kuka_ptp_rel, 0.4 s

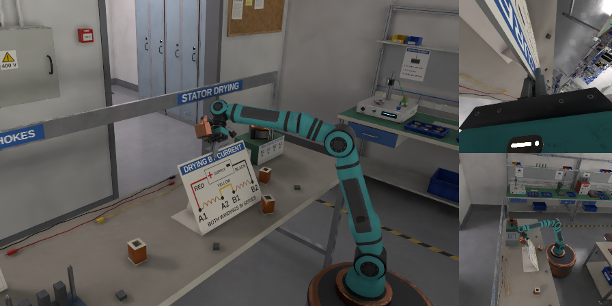R joints -32 18 73 45 99 -57, 609 520 249, -52 50 -69, -85 -18 50, 3. Base. Camera -643 1427 949, 72 -57 -40, -60 -80 6

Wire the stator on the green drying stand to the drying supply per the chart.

PTP_REL {A1 -0.50, A2 -1.47, A3 -3.61, A4 -0.60, A5 1.28, A6 1.96}
GRIP(0.0)
